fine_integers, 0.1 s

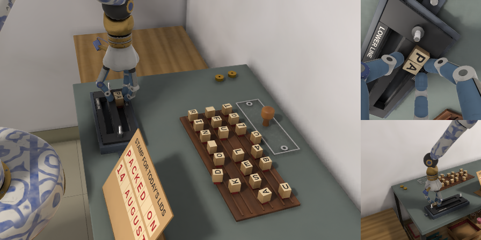R 402 338 844, -1 -3 -100, 100 6 -1, 25, tips 0 -34 147, 12 7 147, -11 7 146. Base. Camera 270 -631 1499, 23 76 -61, 96 -27 3
40155,33814,84412,21386,22799,-376,2469,0,-3409,14689,1160,696,14662,-1127,728,14643,0,0,0

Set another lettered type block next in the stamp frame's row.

40676,33312,86128,21537,22658,-366,2495,0,-3461,14695,1180,694,14660,-1165,803,14639,-4,15,1
